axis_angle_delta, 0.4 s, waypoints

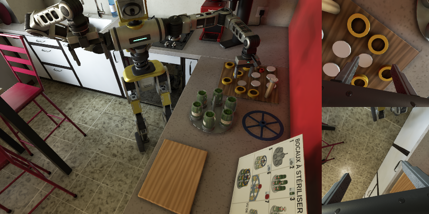R 330 -240 1298, 0 0 -100, 0 100 0, 110. L 359 515 999, -1 -1 -100, -26 -97 1, 68. Base. Camera 1106 -112 1725, -68 12 -73, 27 96 -10

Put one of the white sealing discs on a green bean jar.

right position: 0.0 0.0 0.0
left position: -5.0 14.9 -4.3; rotation: 0.81 -0.07 0.59 0.4
base: 0.0 0.0 0.0
